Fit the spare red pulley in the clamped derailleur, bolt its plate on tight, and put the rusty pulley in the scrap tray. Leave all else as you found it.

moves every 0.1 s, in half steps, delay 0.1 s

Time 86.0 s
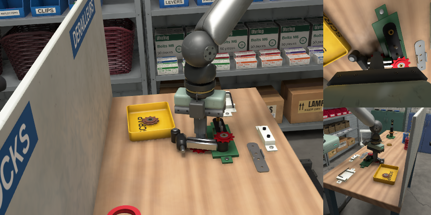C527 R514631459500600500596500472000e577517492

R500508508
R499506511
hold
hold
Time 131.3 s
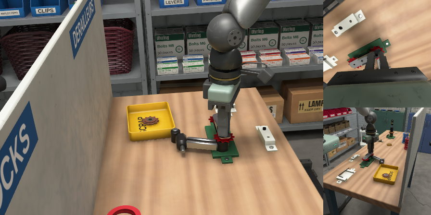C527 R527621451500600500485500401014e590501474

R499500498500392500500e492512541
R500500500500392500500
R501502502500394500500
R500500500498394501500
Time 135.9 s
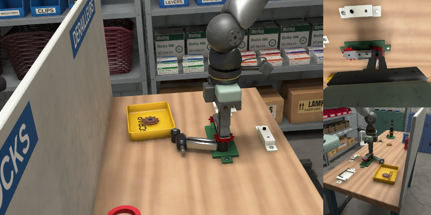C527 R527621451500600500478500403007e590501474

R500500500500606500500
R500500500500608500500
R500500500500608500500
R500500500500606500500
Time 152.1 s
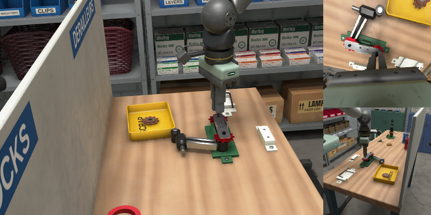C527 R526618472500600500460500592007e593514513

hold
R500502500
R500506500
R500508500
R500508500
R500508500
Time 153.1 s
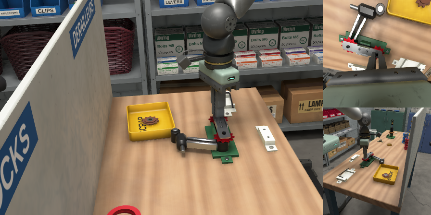C527 R526620472500600500460500592007e592515513

hold
hold
hold
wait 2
R500500500500544500500
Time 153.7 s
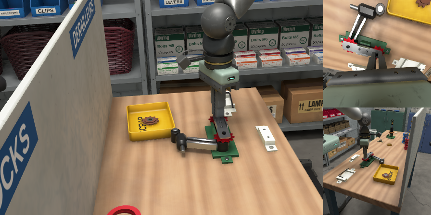C527 R526620472500600500460500592007e592515513

R500500500500590500500
R500500500500606500500
R500500500500606500500
R500500500502608499500
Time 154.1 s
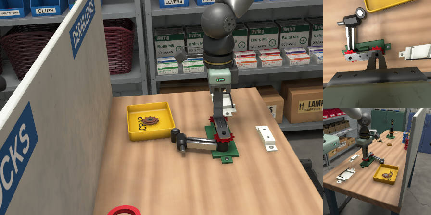C527 R526620472500600500524500597007e592509505

R500500500502608499500
R500500500500606500500
R500500500500606500500
R500500500502606499500
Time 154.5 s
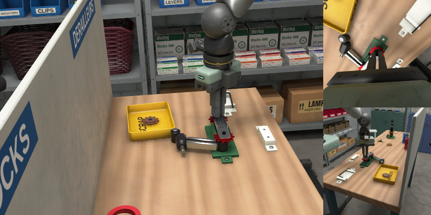C527 R526620472500600500587500549007e592505495

R500500500502606499500
R500500500500608500500
R500500500500608500500e499492471
R500500500500606500500
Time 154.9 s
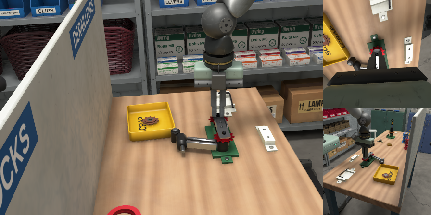C527 R526620472500600500591500459007e592502487

R500500500500606500500
R500500500500608500500
R500500500500608500500
R500500500500606500500
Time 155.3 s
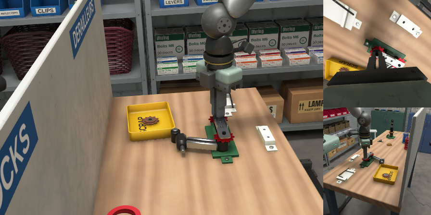C527 R526621472500600500532500405007e592500480

R500500500500606500500
R500500500500608500500
R500500500500608500500
R500500500500608500500
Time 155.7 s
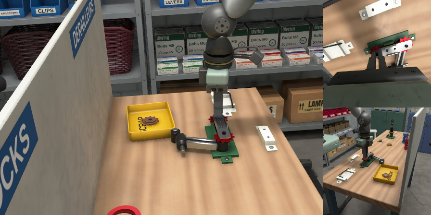C527 R526621472500600500452500412007e592499472

R500500500500606500500
R500500500500606500500
R500500500500608500500
R500500500500606500500
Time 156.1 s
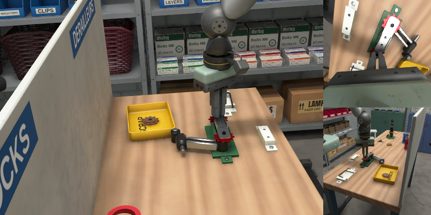C527 R526621472500600500406500466007e591499464

R500500500500606500500
R500500500500608500500e500502475
R500500500501608502500
R500500500501606502500
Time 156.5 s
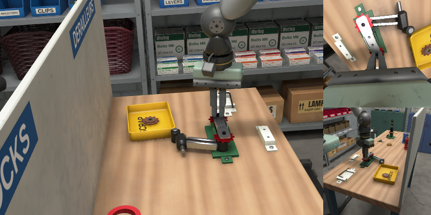C527 R526621472500600500411500546007e591500458

R500500500500606500500
R500500500500608500500
R500500500500600500510
R500500500500562500507
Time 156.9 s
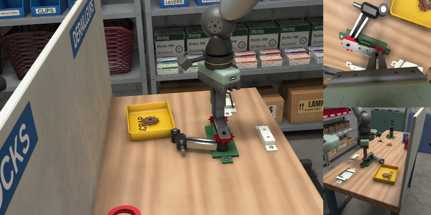C527 R526621472500600500481500598017e590501451

hold
hold
R500500500500492500500
R500500500500454500500
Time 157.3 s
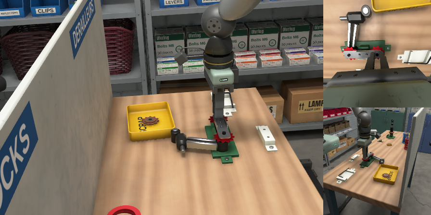C527 R526621472500600500490500599014e590502450

R500500500500412500500
R500500500500396500500
R500500500500394500500
R500500500500392500500
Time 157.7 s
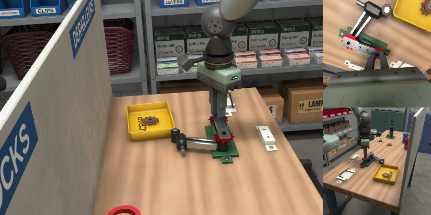C527 R526621472500600500432500573014e591500456

R500500500500392500500
R500500500500394500500e502496539
R500500500500394500500
R501500502500392500500
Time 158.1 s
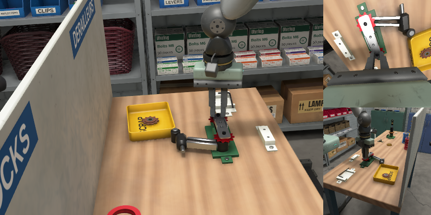C527 R526621472500600500401500489014e591499464

R500500500500392500500
R500500500500394500500
R500500500500394500500
R500500500500392500500
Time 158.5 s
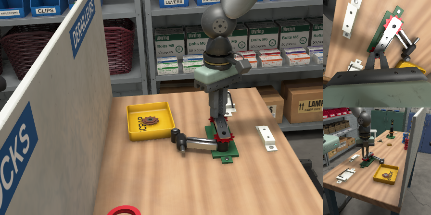C527 R526621472500600500440500420014e592499471

R500500500499392498500
R500500500499394498500
R500500500500394500500
R500500500500392500500
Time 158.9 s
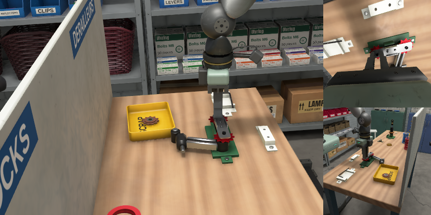C527 R526621472500600500508500400014e592500478

R500500500500394500500e501508541
R500500500500394500500
R502500499500392500500
R499502498500392500500
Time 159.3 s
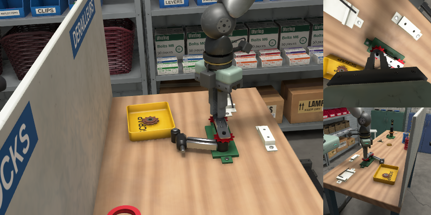C527 R526620472500600500579500439014e592502486

R500502500500394500500
R501500502500394500500
R500500500500392500500
R500500500500392500500
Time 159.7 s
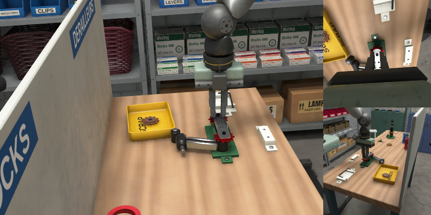C527 R526621472500600500596500527014e592504494

R500500500500394500500
R500500500500394500500
R500500500500394500500
R500500500500394500500e498528548
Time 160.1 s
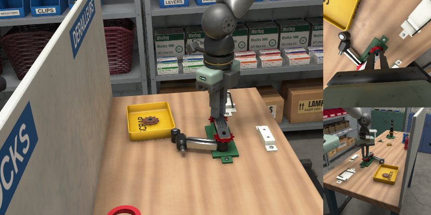C527 R526621472500600500546500589014e592508503

R500500500500392500500
R501502502499392498500
R500500500500402500500
R500500500500440500500
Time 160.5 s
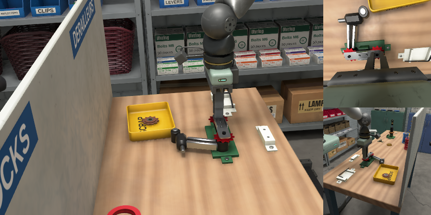C527 R526621472500600500477500597014e592515512

R500500500500480500500
hold
R500500500500500500486
hold
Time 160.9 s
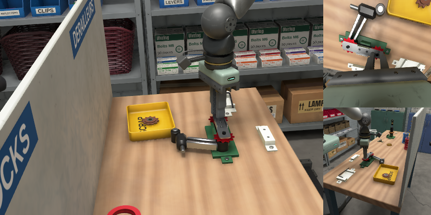C527 R526621472500600500460500592007e592515513

hold
hold
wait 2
R500502500500546500500
R500502500500592500500
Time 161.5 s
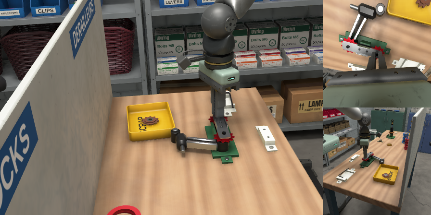C527 R526620472500600500464500593007e592514511

R500502500500606500500
R500502500500606500500
R500502500500608500500
R500502500500608500500
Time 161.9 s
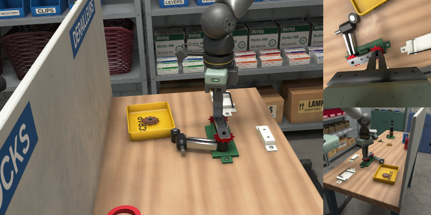C527 R526620472500600500543500590007e592508502

R500502500500606500500
R500502500500606500500
R500502500500608500500
R499502498500608500500e500488467
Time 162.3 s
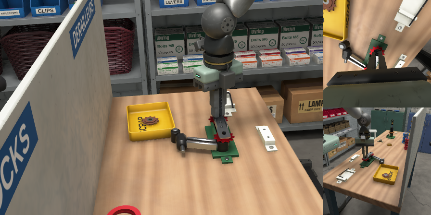C527 R526621472500600500596500530007e592504493

R499502498500606500500
R499502498500606500500
R499502498499608498500
R499502498499608498500
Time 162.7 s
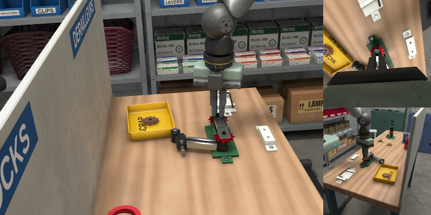C527 R526621472500600500586500450007e592501485

R499502498500606500500
R500502500500606500500
R500502500500606500500
R500502500500606500500
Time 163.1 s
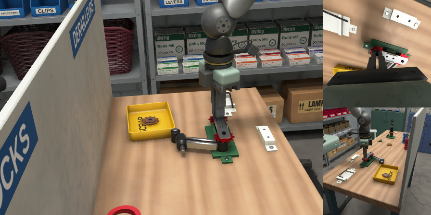C527 R526621472500600500522500402007e592500478

R500502500500608500500
R500502500500608500500
R500502500500606500500
R500502500500606500500
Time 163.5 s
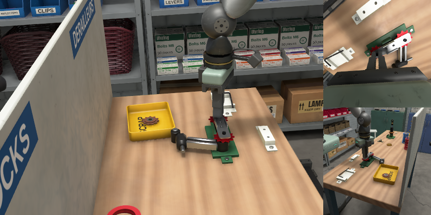C527 R526621472500600500443500418007e592499470

R500502500500608500500e497500474
R500502500500608500500
R500502500499606498500
R500502500499606498500
